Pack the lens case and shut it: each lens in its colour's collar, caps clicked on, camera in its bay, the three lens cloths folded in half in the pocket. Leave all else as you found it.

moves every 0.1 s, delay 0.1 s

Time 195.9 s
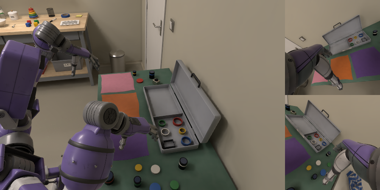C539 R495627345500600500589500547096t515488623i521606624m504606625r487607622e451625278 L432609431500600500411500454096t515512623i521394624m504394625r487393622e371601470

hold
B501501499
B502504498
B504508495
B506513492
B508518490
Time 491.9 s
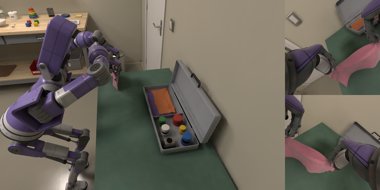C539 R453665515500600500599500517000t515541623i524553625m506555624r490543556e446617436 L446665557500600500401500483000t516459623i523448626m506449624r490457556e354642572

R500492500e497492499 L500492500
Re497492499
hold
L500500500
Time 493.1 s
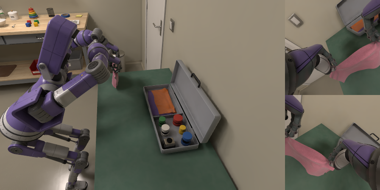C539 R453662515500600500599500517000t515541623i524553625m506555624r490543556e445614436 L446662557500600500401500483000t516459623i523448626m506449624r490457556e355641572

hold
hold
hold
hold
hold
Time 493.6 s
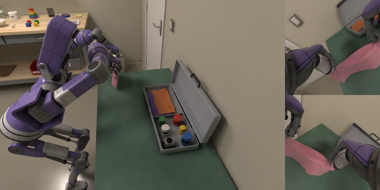C539 R453662515500600500599500517000t515541623i524553625m506555624r490543556e445614436 L446662557500600500401500483000t516459623i523448626m506449624r490457556e355641572

hold
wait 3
R502500494 L502500494
R504500487 L504500487
R507500481 L507500481
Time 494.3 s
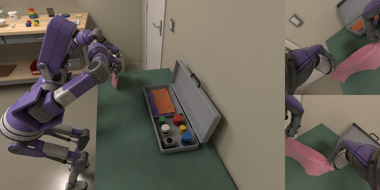C539 R454662513500600500599500517000t515541623i524553625m506555624r490543556e446614435 L447662555500600500401500483000t516459623i523448626m506449624r490457556e356641572

R508500477 L508500477
R508500476 L509500476
R509499475 L509500475
R509499475 L509500475
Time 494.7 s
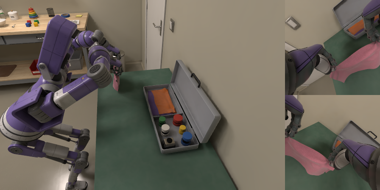C539 R457662504501600501599499517000t515541623i524553625m506555624r490543556e449614427 L450662546500600500401500483000t516459623i523448626m506449624r490457556e361640573

R509500475 L508500475
R508500476 L508499476
R509500476 L509499475
R509499476 L510500476e521493497
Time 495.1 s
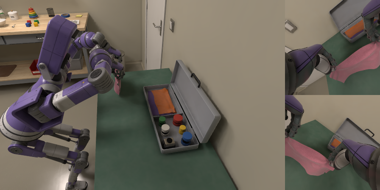C539 R460662494500600500599499517000t515541623i524553625m506555624r490543556e453614417 L453662536500600500401500483000t516459623i523448625m506449624r490457556e370639573

R510500476 L510500476
R510500476 L510500476
R512501476 L511500476
R513500477 L512500478
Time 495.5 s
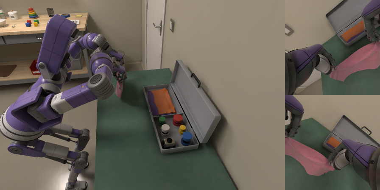C539 R464662484500600501599499517000t515541623i524553625m506555624r490543556e455614406 L458662526500600500401500483000t516459623i523448625m506449624r490457556e379637571

R513500478 L513500478
R513500478 L514500478e525493491
R514500478 L514500477
R514499478 L513499478
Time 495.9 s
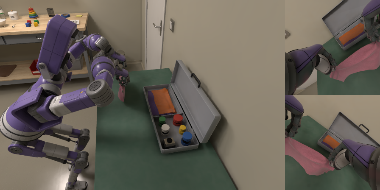C539 R470662475500600500599500517000t515541623i524553625m506555624r490543556e455616396 L463662517500600500401500483000t516459623i523448625m506449624r490457556e390635569

R513499478 L513500478
R513500478 L513500478
R514500477 L514500478
R514500477 L514500477
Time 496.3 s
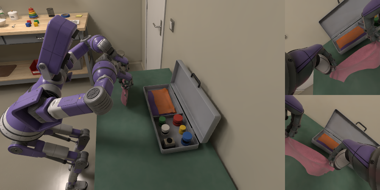C539 R475661466500600500599500517000t515541623i524553625m506555624r490543556e455618387 L468662508500600500401500483000t516459623i523448625m506449624r490457556e400633564

R513500478 L514500478
R514500479 L515500478e522495485
R516500480 L516500480e520494485
R518500481 L517500481e519495485
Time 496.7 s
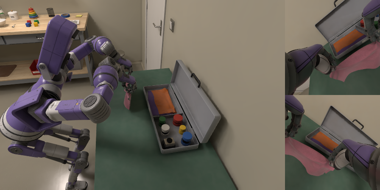C539 R481661457500600500599500517000t515541623i524553625m506555624r490543556e454620377 L474662499500600500401500483000t516459623i523448625m506449624r490457556e410631558

R520500483 L519500484e518497485
R521501486 L521500486
R523500488 L523500488
R524500491 L524501491
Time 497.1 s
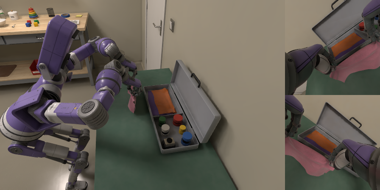C539 R489662450500600500599500517000t515541623i524553625m506555624r490543556e452622372 L482661492500600500401500483000t516459623i523448625m506449624r490457556e418629552

R525500494 L525501494
R525501498 L526501498500500499500
R526501501 L526500501
R526501503 L525501503
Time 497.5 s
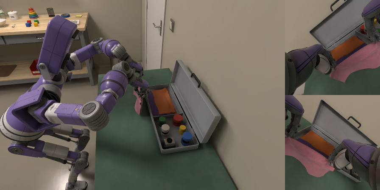C539 R500662448500600500599500517000t515541623i524553625m506555624r490543556e453624371 L493662490500600500401500483000t516459623i523448625m506449624r490457556e423630546

R526501504 L525502504e508498491
R525503504 L525503504500500499500
R525504505500501498500 L525503504500500498500
R525504505 L525505505500500498500
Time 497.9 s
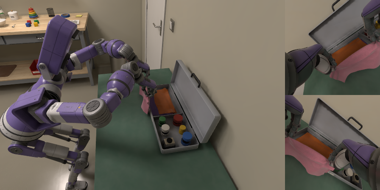C539 R510663449500600500599500517000t515540623i524553625m506555624r490543556e455625376 L503663492500600500401500483000t516459623i523448625m506449624r490457556e427630542

R524504504500500497500 L525505505501500497500
R524505504 L525505504
R524506504501500498500 L524505503500500497500
R524507505501500497500 L524507504500500497500
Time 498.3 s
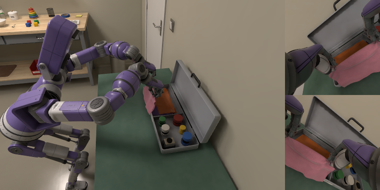C539 R520664451502600500599498517000t515540623i524553625m506555624r490543556e457627381 L514665493503600501401503483000t515459623i523448625m506449624r490457556e430632538

R524509504 L523509505
R523511504500500497500 L522510504501500498500
R522513503 L522512504500500497500
R519513503501500497500 L519514503500500497500
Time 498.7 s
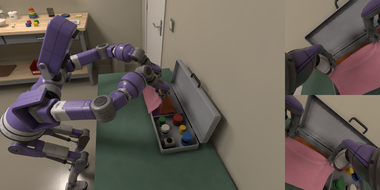C539 R530668453506600500598494517000t515540623i524553625m506555624r490543556e458630387 L523668495506600501402506483000t515459623i523448625m506449624r490457556e434634533

R515512503 L516512503e504503492
R509507502 L509508501
R504503501
L500501500500500499500
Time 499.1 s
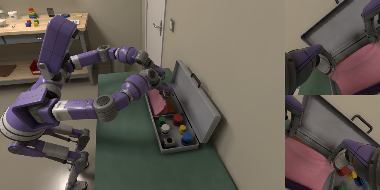C539 R536672454508600501598492517000t515541623i524553625m506555624r490543556e459633391 L529673496507600501402507483000t515459623i523448625m506449624r490457556e436636529

hold
hold
R500500499
hold
R503503500 L503502501
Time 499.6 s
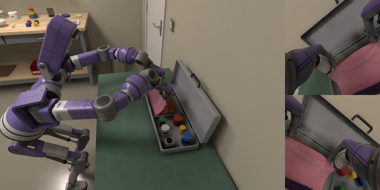C539 R536673454508600501598492517000t515541623i524553625m506555624r490543556e459633391 L529673496508600501402508483000t515459623i523448625m506449624r490457556e436636530

R506505502500500499500 L506505501
R506505502 L506505501
L503502500501500499500
R500500499
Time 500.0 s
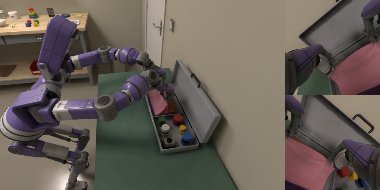C539 R538674454509600501598491517000t515541623i524553625m506555624r490543556e460634392 L531674496508600501402508483000t515459623i523448625m506449624r490457556e436637528

hold
hold
hold
R498496500 L498497500500500501500
R496493500500500501500 L496493500
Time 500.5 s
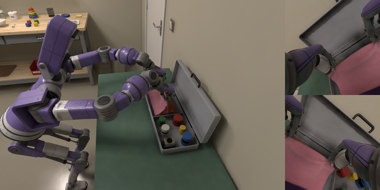C539 R538674454509600501598491517000t515541623i524553625m506555624r490543556e460634392 L531674496509600502402509483000t515459623i523448625m506449624r490457556e436637528

R494489499500500502500 L494489499499500501500
R493487499500500502500 L493487499499500502500
R492486498500500502500 L492487498
R491488498499500502500 L491487498500500502500
